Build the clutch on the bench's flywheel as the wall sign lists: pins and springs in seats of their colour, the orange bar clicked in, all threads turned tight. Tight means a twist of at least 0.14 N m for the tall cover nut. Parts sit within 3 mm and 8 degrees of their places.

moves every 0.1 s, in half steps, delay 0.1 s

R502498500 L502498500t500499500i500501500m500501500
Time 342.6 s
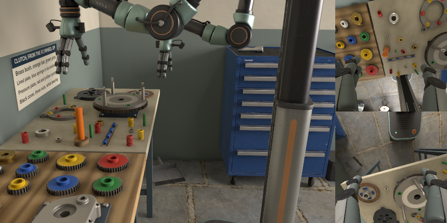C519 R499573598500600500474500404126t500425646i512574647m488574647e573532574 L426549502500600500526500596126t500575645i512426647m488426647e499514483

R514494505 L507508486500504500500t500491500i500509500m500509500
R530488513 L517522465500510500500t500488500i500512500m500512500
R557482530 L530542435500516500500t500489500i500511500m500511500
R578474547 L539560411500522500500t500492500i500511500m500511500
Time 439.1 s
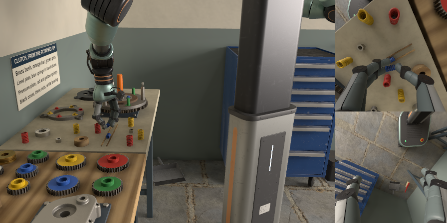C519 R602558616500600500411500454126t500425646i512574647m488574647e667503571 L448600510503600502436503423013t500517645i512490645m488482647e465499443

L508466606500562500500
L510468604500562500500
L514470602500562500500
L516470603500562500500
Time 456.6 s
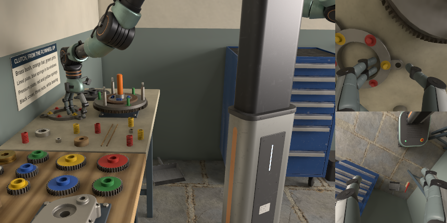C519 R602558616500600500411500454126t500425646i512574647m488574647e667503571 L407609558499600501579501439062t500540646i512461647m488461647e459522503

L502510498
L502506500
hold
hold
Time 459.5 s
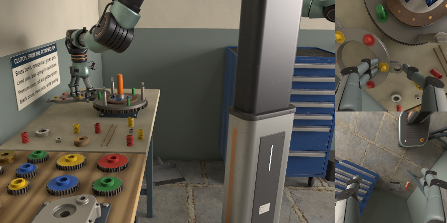C519 R601558616500600500411500454126t500425646i512574647m488574647e667503571 L415590558499600501575501434048t500532644i512467648m488466648e460522492

L568406508508516508500
L572406507506516508500
L576408511506518506500
L589422515508518506500
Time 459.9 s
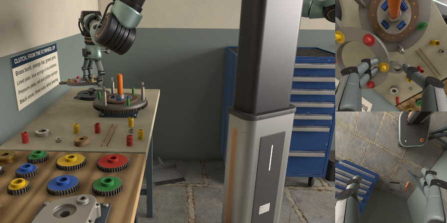C519 R601558616500600500411500454126t500425646i512574647m488574647e667503571 L429573559497600503567504426048t500532644i512467648m488466648e462523485

L597442516508518506500
L597474514506518504500
L589498513506516504500
L566530504506514506500
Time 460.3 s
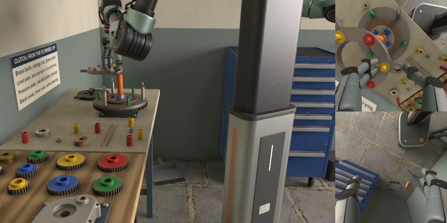C519 R602558616500600500411500454126t500425646i512574647m488574647e667503571 L448565563497600505556506418048t500532644i512467647m488466648e474528487

L546548500508512506500
L526554497506510504500
L516548497506508504500
L510540498506506504500
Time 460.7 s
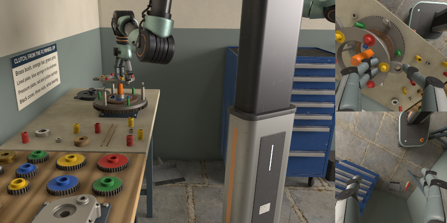C519 R602558616500600500411500454126t500425646i512574647m488574647e667503571 L457576563496600507549508413048t500532644i512467647m488466648e490532488

L510532500506504502500
L508520502508504504500t500458481
L506512500
L504502498
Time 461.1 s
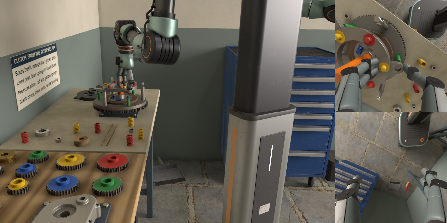C519 R602558616500600500411500454126t500425646i512574647m488574647e667503571 L458584564496600508546509412048t500532644i512467647m488466648e495533487

hold
hold
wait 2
L502490498
hold
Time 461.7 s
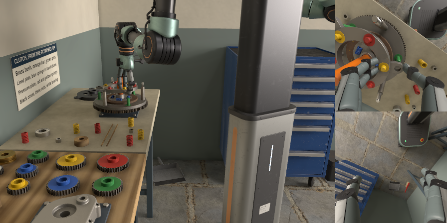C519 R602558616500600500411500454126t500425646i512574647m488574647e667503571 L458585564496600508546509412048t500532644i512467647m488466648e496533487

L502490498
L502490498506500502500
hold
L500492498
L502494498
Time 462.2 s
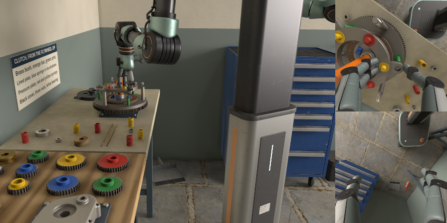C519 R602558616500600500411500454126t500425646i512574647m488574647e667503571 L459585564496600509546509412048t500532644i512467647m488466648e495533487

L504500496508494504500
L508506496510490502500t500458482i500541482m500542481
L506508494
L504506496508496504500
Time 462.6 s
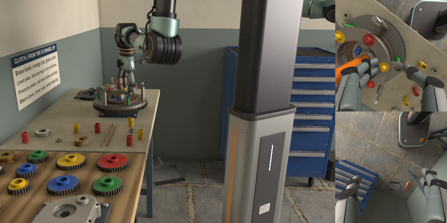C519 R602558616500600500411500454126t500425646i512574647m488574647e667503571 L459586563496599510549511414048t500532644i512467647m488466648e496533486

L502506498506498504500
L502506498
L500506498
L500504498
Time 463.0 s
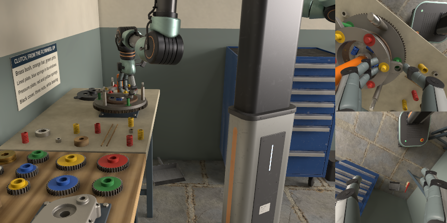C519 R602558616500600500411500454126t500425646i512574647m488574647e667503571 L459589563496599511551511415048t500532644i512467647m488466648e497533485

L500500498
hold
L502492498506500504500
hold
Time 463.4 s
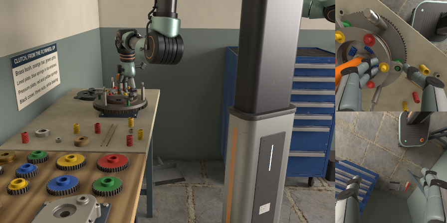C519 R602558616500600500411500454126t500425646i512574647m488574647e667503571 L459591563496599511551511415048t500532644i512467647m488466648e497533485

hold
L500498498
L500504498
L502508498
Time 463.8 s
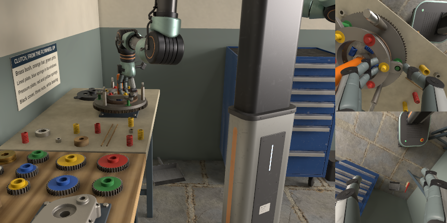C519 R602558616500600500411500454126t500425646i512574647m488574647e667503571 L459591563495599511551512415048t500532644i512467647m488466648e497533485

L502510498500500500500t500467489i500532488m500533488
L500506498t500488498i500512498m500512498
L500498498t500501500i500499500m500499500
Lt500501500i500498500m500498500
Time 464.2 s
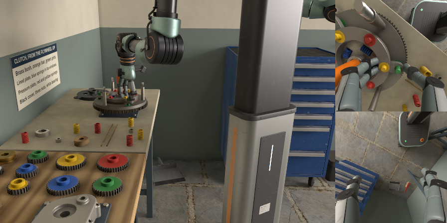C519 R602558616500600500411500454126t500425646i512574647m488574647e667503571 L459595563497600509551510415049t500533645i512467647m488466648e497533487

Lt500502500i500496500m500496500
hold
Lt500501499
hold
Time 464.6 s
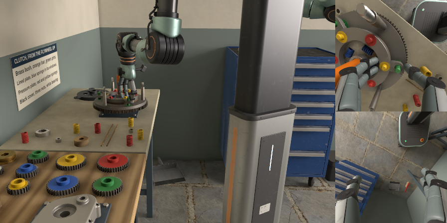C519 R602558616500600500411500454126t500425646i512574647m488574647e667503571 L459594563495599511551512415056t500536645i512463648m488463648e497533486

L500498496t500501500
L500486496i500499499m500500499
L502474498t500501501i500500499
L502464498
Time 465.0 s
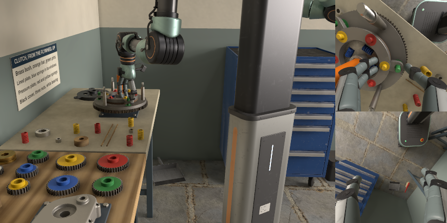C519 R602558616500600500411500454126t500425646i512574647m488574647e667503571 L459593563495599511551512415058t500537644i512463647m488462648e497533486

L500462494t500496501i500504500m500505500
L493470480500494500500t500488501i500512500m500512500
L485482461500488500500i500512500m500512500
L463500431498480498500t500496499i500504499m500504499
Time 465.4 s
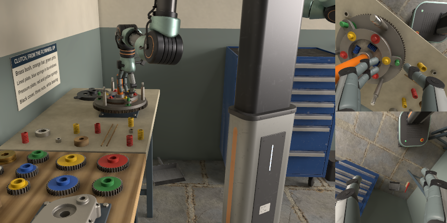C519 R602558616500600500411500454126t500425646i512574647m488574647e667503571 L459586562495599511552512415049t500533646i512467647m488467647e496532484

L445514408498472498500t500481494i500515496m500516496
L422518403498466498500t500494499i500504499m500505499
L407516407498464498500t500481494i500515496m500515496
L395514420498464498500t500507503i500497502m500496502
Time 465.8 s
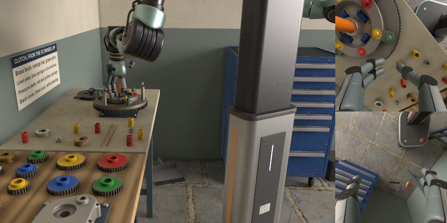C519 R602558616500600500411500454126t500425646i512574647m488574647e667503571 L448588546494599508567510426020t500518643i512480645m488481645e479524466

L389514428498464498500m500495502
L389516430498464498500
L391518426498466498500t500504501
L393518424498466498500
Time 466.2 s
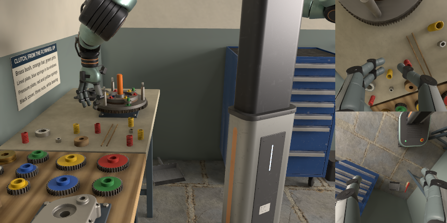C519 R602558616500600500411500454126t500425646i512574647m488574647e667503571 L426592530494600505584508446028t500523645i512478646m488478647e458507457

L395516424498466500500
L393516424498464500500
L395516426500464498500
L395514428500464498500
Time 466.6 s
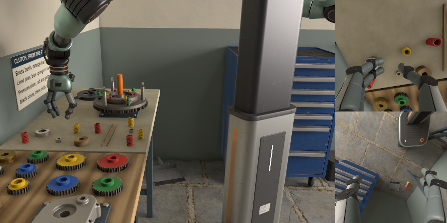C519 R602558616500600500411500454126t500425646i512574647m488574647e667503571 L403596514495600502595506469029t500524646i512477647m488477647e448498457

L399514430498468500500
L420512445498474500500
L446508460498482500500
L475504479498490500500
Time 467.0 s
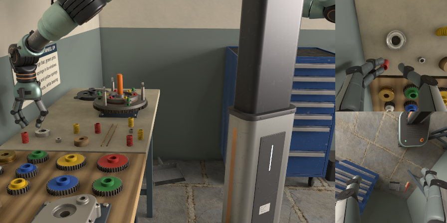C519 R602558616500600500411500454126t500425646i512574647m488574647e667503571 L383599500496600501600504492029t500524646i512477647m488477647e445500465

hold
hold
hold
hold
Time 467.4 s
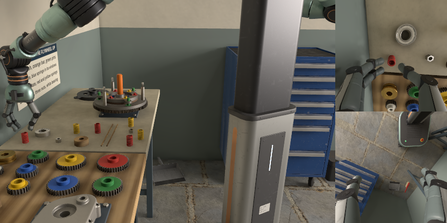C519 R602558616500600500411500454126t500425646i512574647m488574647e667503571 L379600498496600500600504496029t500524646i512477647m488477647e444501468

hold
L502500498500494500500
L502504498502486500500
L504508500502476500500
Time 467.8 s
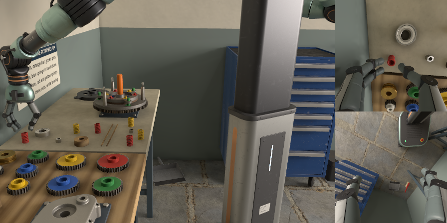C519 R602558616500600500411500454126t500425646i512574647m488574647e667503571 L379600498496600500600504499029t500524646i512477647m488477647e444501468

L504510500500474500500
L502520498500482500500
L502526498
L502522500
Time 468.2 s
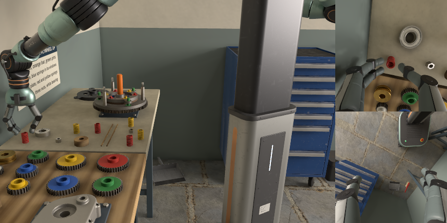C519 R602558616500600500411500454126t500425646i512574647m488574647e667503571 L380604497497600500599503513029t500524646i512477647m488477647e445504471

L502510500t500496500i500504500m500504500
Lt500495500i500505500m500505500
L502500498t500495500i500505500m500505500
Lt500495500i500505500m500505500
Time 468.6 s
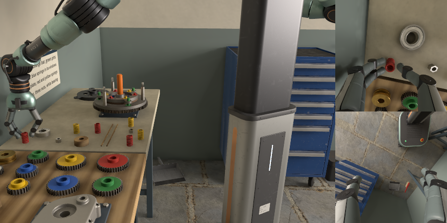C519 R602558616500600500411500454126t500425646i512574647m488574647e667503571 L380606498497600500599503513022t500520646i512481647m488481647e445506474

Lt500496499i500503499m500503499
Lt500482493i500514495m500514495
Lt500495499i500504499m500504499
Lt500486494i500512496m500512496
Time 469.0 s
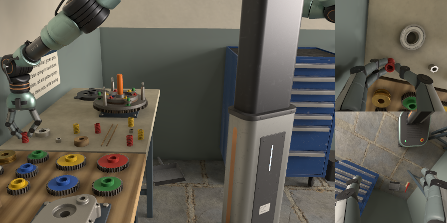C519 R602558616500600500411500454126t500425646i512574647m488574647e667503571 L380606498496600500599503513012t500514645i512485646m488486646e445506474

L502496498t500476487i500520491m500520491
L502488498
L502480502t500479489i500517493m500517493
L511472516500504500500t500480491i500516494m500516494
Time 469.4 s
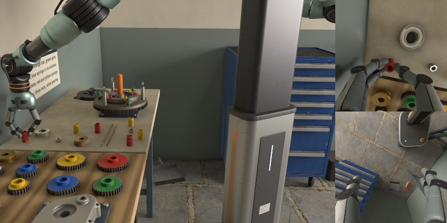C519 R602558616500600500411500454126t500425646i512574647m488574647e667503571 L380605498496600500599504513010t500514644i512486646m488486646e445505473

L523466533500508500500t500481491
L542462560500516500500t500482492i500515494m500515494
L559462584500522500500t500483492i500514494
L570462598500526500500t500485493i500513495m500513495
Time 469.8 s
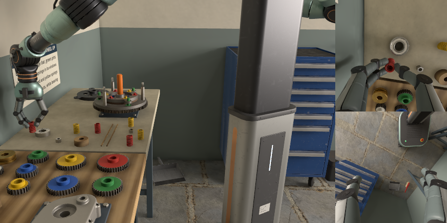C519 R602558616500600500411500454126t500425646i512574647m488574647e667503571 L386599507496600500600504505010t500514644i512486646m488486646e445503468

L572462597500524500500t500486494i500512495m500512495
L574460599500524500500
L572460597502526500500t500487495i500511496m500511496
L570462596502526498500
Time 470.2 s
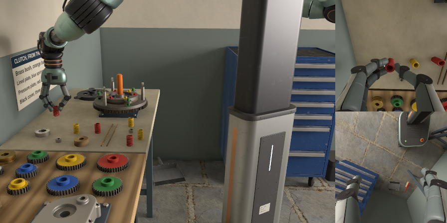C519 R602558616500600500411500454126t500425646i512574647m488574647e667503571 L400591528496600500599504487011t500514645i512486646m488486646e448506467

L572464597500526498500t500487495i500510496m500510496
L572464599500526500500t500488495
L570464598500526500500t500489495i500509497m500509497
L572464597500526500500i500508497m500508497
